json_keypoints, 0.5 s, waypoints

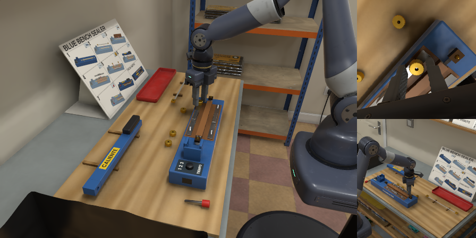R 507 -73 949, 0 0 -100, -53 -85 0, 32. Base. Camera 381 759 1408, 20 -82 -54, -97 -25 2
{"arm": {"points": [507.5, -73.2, 1068.8, 520.5, -51.4, 948.7, 493.4, -95.4, 948.8]}, "base": [0.0, 0.0, 0.000]}

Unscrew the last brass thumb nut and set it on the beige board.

{"arm": {"points": [506.8, -74.5, 1072.6, 531.9, -78.1, 952.5, 480.8, -70.2, 952.7]}, "base": [0.0, -0.1, 0.000]}
